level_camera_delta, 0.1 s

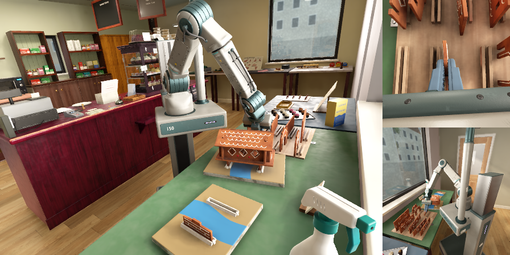R 280 378 880, 29 82 50, 86 1 -51, 5. Base. Camera 431, -3 34 94, 100 10 0

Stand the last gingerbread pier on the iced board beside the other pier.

R497450497500501500501 B500500500
